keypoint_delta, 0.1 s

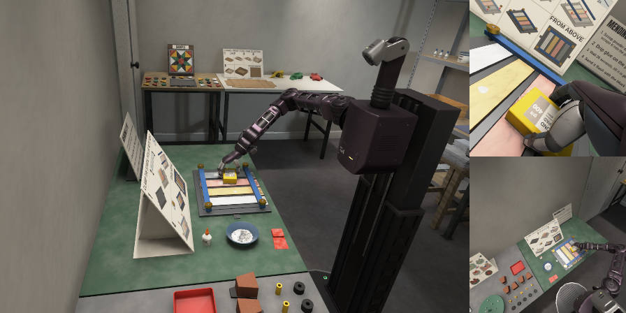R 27 724 1207, 3 98 -18, -97 -1 -23, 53, tips 20 6 104, 17 72 105, 3 71 105, -11 68 102, -23 67 92. Base. Camera 765, 3 46 89, 100 -7 0

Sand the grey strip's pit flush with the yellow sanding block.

R472508494490499498519502504t496540490i501476497m500489498r500494499l500499500 B500500499
